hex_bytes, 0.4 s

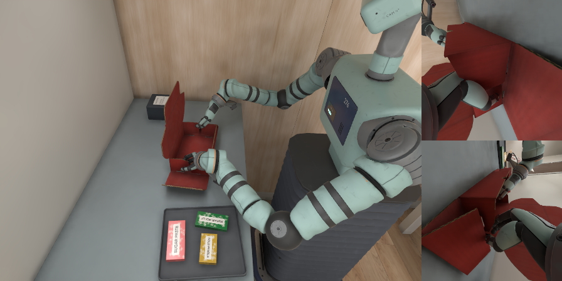R -34 666 873, -63 77 11, -25 -6 -97, 10, tips 10 34 100, 19 54 105, 3 60 105. L -94 697 641, -76 65 -2, -5 -8 -100, 0, tips 14 -35 101, 17 -45 103, 3 -46 102. Base. Camera 720, 1 66 75, 100 -2 0

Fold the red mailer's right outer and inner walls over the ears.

63F7F4614847A239A37C98197898147F183D8098008058058027FF806800800800FFF800800800800800800800800800800800800
